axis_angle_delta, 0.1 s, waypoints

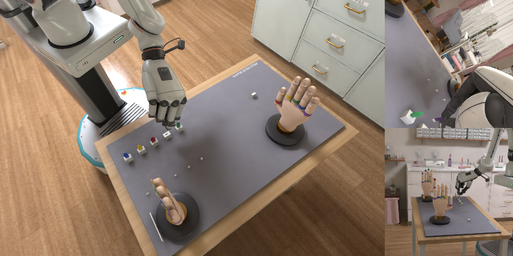R 561 -49 819, 1 -42 -91, 94 -30 14, 0, tips 22 57 176, 23 75 178, 9 61 93, -13 58 83, -30 58 75. Base. Camera 885 -257 1373, -38 37 -85, 79 61 -8

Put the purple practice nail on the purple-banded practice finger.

position: 6.6 4.0 3.6; rotation: 0.05 0.08 1.00 16.1; thumb: 0.2 1.7 -0.6; index: 0.3 -1.7 -0.7; middle: 0.0 0.3 -0.4; ring: -0.1 0.3 -0.4; little: 0.0 0.2 -0.3
base: -0.1 0.0 0.0
